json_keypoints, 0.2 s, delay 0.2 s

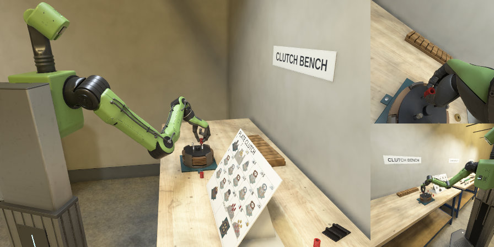R 514 -453 124, 0 0 -100, 34 -94 0, 10, tips 15 34 125, 24 60 126, 6 58 125, -10 43 56. Base. Camera -738 -783 646, 90 30 -32, 30 -95 -5
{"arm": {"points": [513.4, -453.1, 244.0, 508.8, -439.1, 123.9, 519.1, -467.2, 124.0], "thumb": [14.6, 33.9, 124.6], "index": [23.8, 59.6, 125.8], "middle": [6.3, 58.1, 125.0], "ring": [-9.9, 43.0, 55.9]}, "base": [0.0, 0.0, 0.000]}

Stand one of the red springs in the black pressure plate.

{"arm": {"points": [513.4, -453.4, 233.5, 510.5, -444.0, 113.5, 517.5, -462.8, 113.6], "thumb": [15.4, 45.7, 121.3], "index": [22.1, 51.3, 123.0], "middle": [6.2, 54.0, 123.1], "ring": [-9.9, 43.1, 56.0]}}
